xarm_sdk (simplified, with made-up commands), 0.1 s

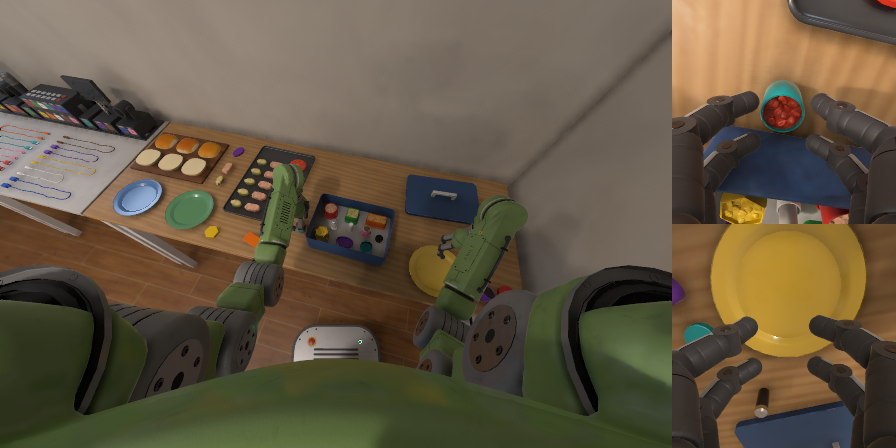R 377 -386 125, 0 0 -100, 44 90 0, 38, tips 19 -27 146, 18 27 146, -18 27 147, -18 -27 146. L 541 141 63, 0 0 -100, 99 -11 0, 38, tips 18 27 147, 18 -27 147, -18 -27 146, -18 27 146. Base. Head 0 60. Camera 99 -1 820, 49 0 -87, 0 -100 0
right.set_servo_cartesian([377.0, -386.3, 124.5, -180.0, 0.2, 153.8])
right.set_gripper_position(255)
right.move_thumb(18.8, -26.9, 146.2)
right.move_index(18.4, 27.0, 146.4)
right.move_middle(-18.4, 27.0, 146.6)
right.move_ring(-18.4, -26.8, 146.2)
left.set_servo_cartesian([541.4, 141.3, 62.7, -179.9, -0.1, 84.0])
left.set_gripper_position(257)
left.move_thumb(18.2, 27.4, 146.7)
left.move_index(18.4, -26.7, 146.7)
left.move_middle(-18.4, -26.9, 146.4)
left.move_ring(-18.4, 26.9, 146.4)
base.move(0.0, 0.0, 0.0)
head.move(0.1, 60.3)

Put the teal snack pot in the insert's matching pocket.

right.set_servo_cartesian([377.1, -386.5, 124.4, -180.0, 0.3, 153.8])
right.set_gripper_position(256)
right.move_thumb(18.8, -26.9, 146.1)
right.move_index(18.4, 27.2, 146.4)
right.move_middle(-18.4, 27.2, 146.5)
right.move_ring(-18.4, -26.9, 146.2)
left.set_servo_cartesian([540.4, 141.9, 45.0, -180.0, -0.1, 84.0])
left.set_gripper_position(256)
left.move_thumb(18.2, 27.5, 146.8)
left.move_index(18.4, -26.7, 146.8)
left.move_middle(-18.4, -26.6, 146.9)
left.move_ring(-18.4, 26.6, 146.9)
